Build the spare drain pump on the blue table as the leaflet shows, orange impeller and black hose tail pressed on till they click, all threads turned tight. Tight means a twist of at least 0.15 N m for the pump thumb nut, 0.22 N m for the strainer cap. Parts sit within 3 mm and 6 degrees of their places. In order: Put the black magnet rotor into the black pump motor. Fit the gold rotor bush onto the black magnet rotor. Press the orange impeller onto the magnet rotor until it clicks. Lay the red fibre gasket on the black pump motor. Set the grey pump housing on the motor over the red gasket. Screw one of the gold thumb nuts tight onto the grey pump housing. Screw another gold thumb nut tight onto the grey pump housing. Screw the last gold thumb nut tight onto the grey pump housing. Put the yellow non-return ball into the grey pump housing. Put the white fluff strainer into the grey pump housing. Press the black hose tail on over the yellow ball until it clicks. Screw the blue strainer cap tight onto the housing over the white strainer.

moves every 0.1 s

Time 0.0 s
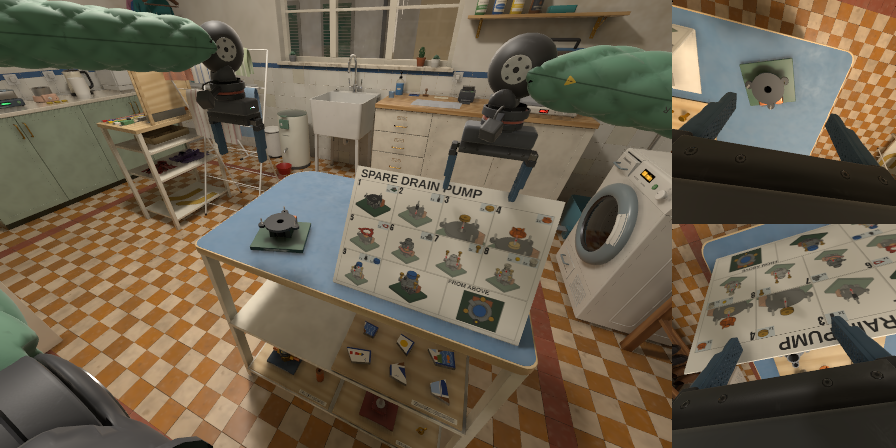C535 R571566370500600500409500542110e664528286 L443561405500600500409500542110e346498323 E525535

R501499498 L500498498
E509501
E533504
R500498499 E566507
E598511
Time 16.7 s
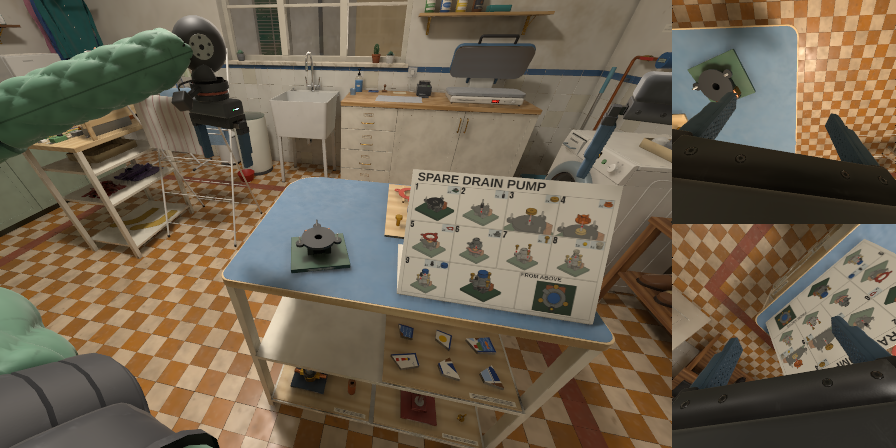C536 R602543331500600500423500563110e683522242 L438560395500600500410500543110e335542331 E526536

hold
hold
hold
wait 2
R501498497
hold
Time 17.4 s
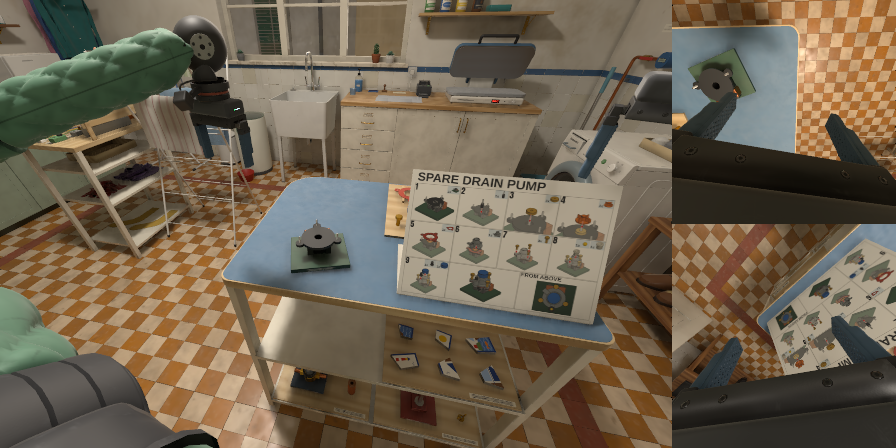C536 R602543331500600499423501563110e684522242 L438560395500600500410500543110e335542331 E526536

hold
hold
B501501500
B505505498
B512511494
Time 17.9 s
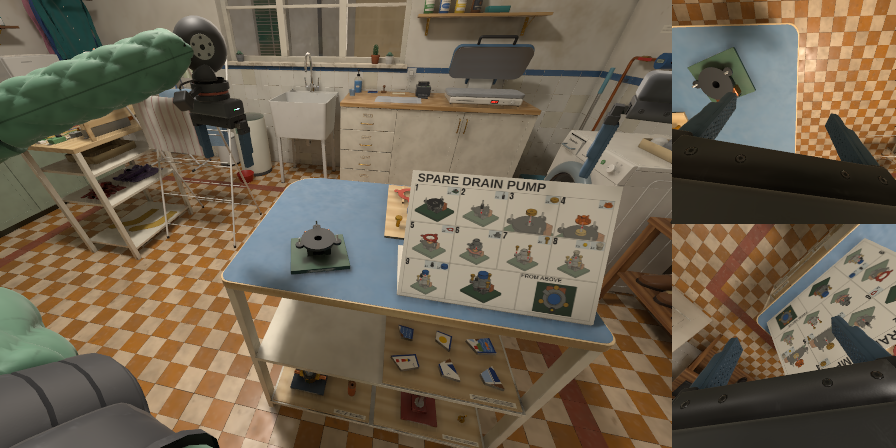C535 R602543331500600500423500563110e684522242 L438560395500600500410500543110e335542331 E526536

B519517491
R500500502500500500500 L500501502500500500500 B525523489
B530528487
B535531485
L499498498 B537532485
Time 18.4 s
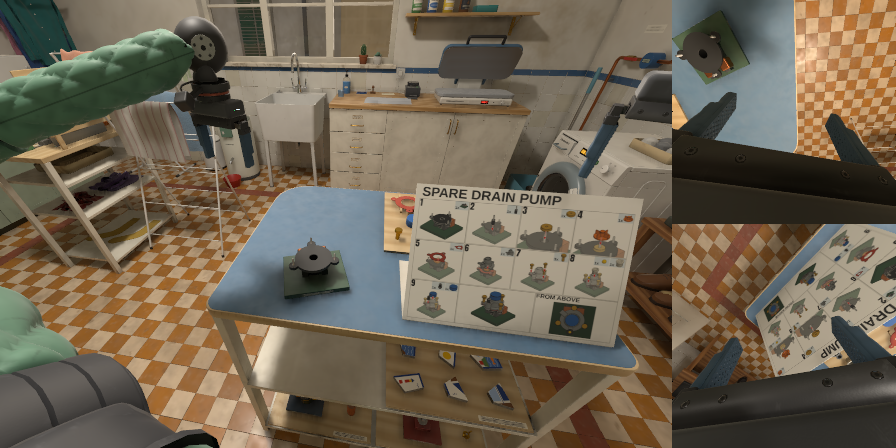C536 R602543331500600500423500563110e684522242 L438560395500600500410500543110e336542332 E526536

R500499498 B536532485
B536533484
B533530485
B528525488
B523521490
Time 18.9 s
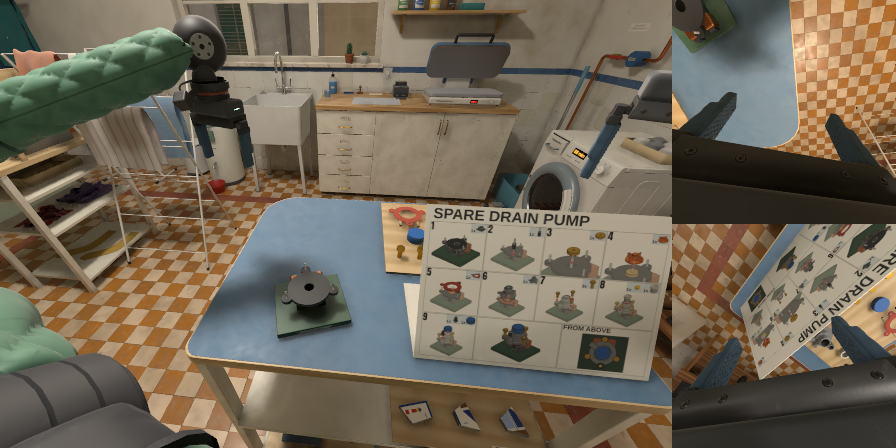C536 R602543330500600499423501563110e685522239 L438560394500600500410500543110e336542328 E526536

B517516493
B509509496
B502504498
B498504497
B494509493
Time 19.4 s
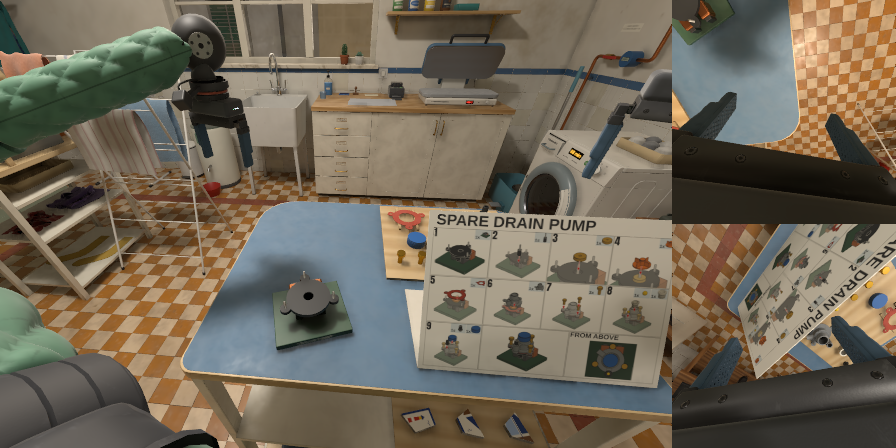C536 R602543330500600500423500563110e684522241 L438560394500600500410500543110e335542331 E526536

B491515488
B488521484
B485527481
B482532477
B480536474
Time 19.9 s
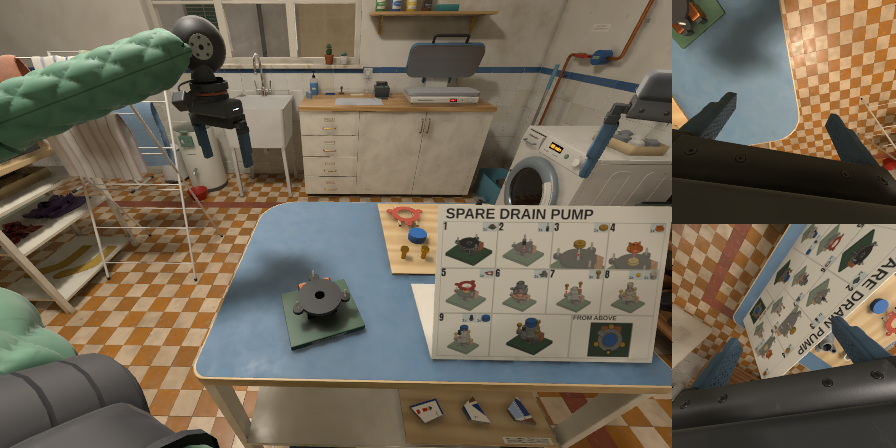C536 R601543330500600499423500563110e685522243 L437560394500600500410500543110e336542329 E526536

B478540471
B475545467
B474549465
B473552463
B471555461
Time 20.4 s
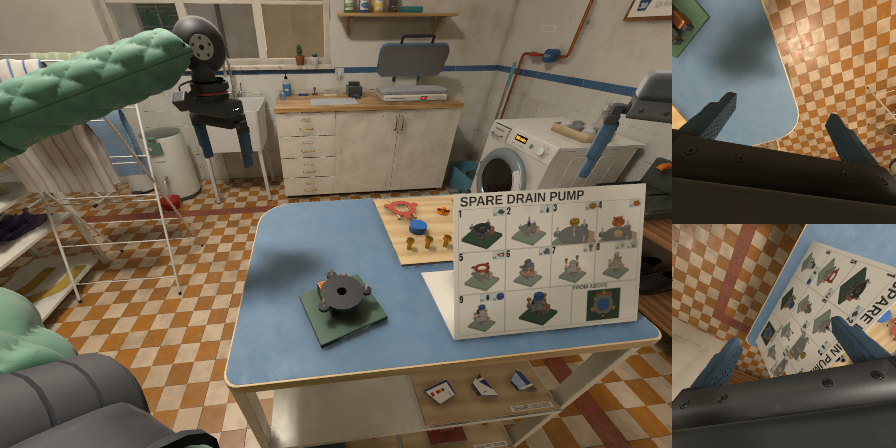C536 R601543331500600500423500563110e683522242 L437560395500600500410500543110e335542331 E526536

B470557459
B469558458
B469558458
B469560456
B470558458
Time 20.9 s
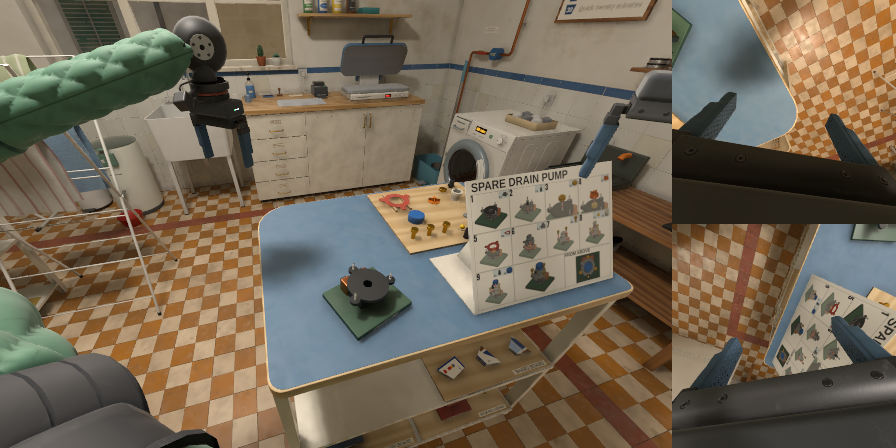C536 R602543331500600500423500563110e684522242 L438560395500600500410500543110e335542332 E526536

B469558459
B469557459
B470556459
B473552463
B474550464
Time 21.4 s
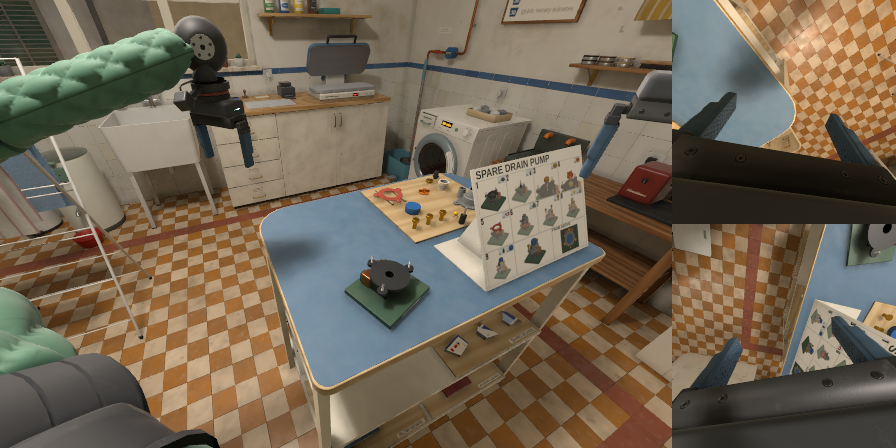C536 R602543331500600500423500563110e687522245 L438560395500600500410500543110e338542330 E526536

B475546466
B477543469
B480538473
B482533476
B484529479
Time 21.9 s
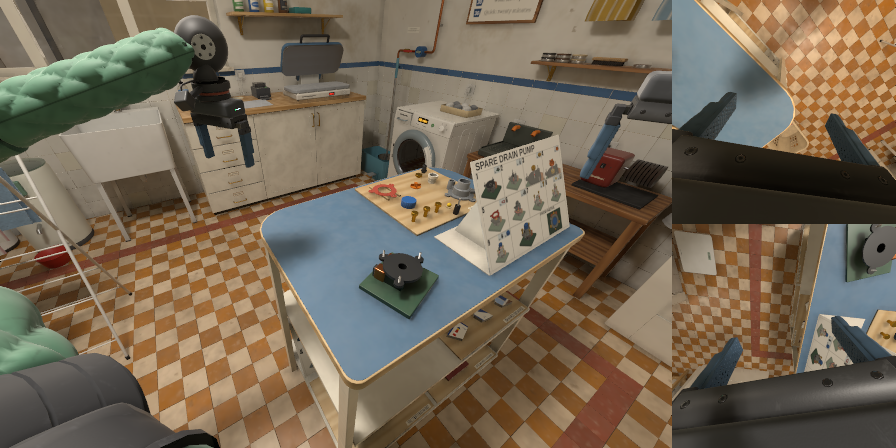C536 R602543331500600500423500563110e684522241 L438560395500600500410500543110e336542332 E526536

B487524483
B490518487
B493512491
B496507495
hold
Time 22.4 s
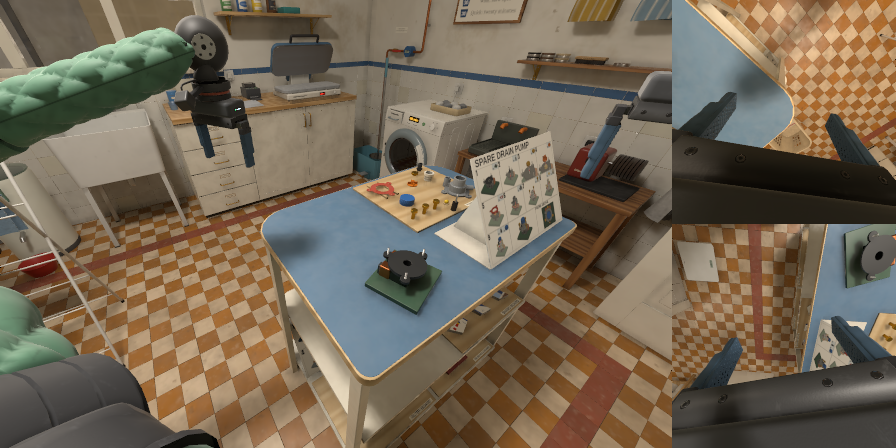C536 R602543331500600500423500563110e685522241 L438560395500600500410500543110e336541332 E526536

B499503496
B499507492
B498511488
B496515484
B495519480
